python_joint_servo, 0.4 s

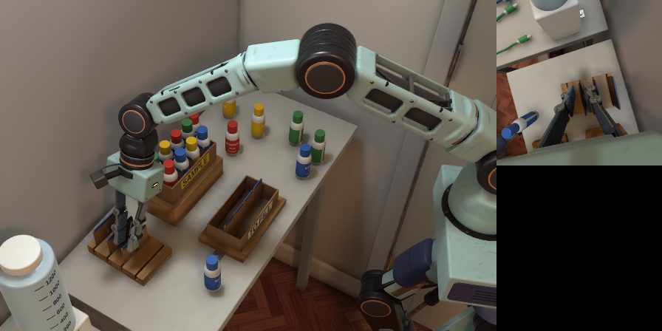R joints 0 59 1 64 21 51 -79, 704 91 94, 13 30 -94, 92 -40 -1, 21. Torso joints 371. Camera 373 817 1153, 8 -67 -74, -99 -15 3
arm.servo_j([0.002, 1.034, 0.021, 1.114, 0.374, 0.894, -1.375])
arm.gripper.move(0.021)
torso.move(0.371)

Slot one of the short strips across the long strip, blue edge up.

arm.servo_j([-0.011, 1.057, -0.001, 1.118, 0.406, 0.871, -1.400])
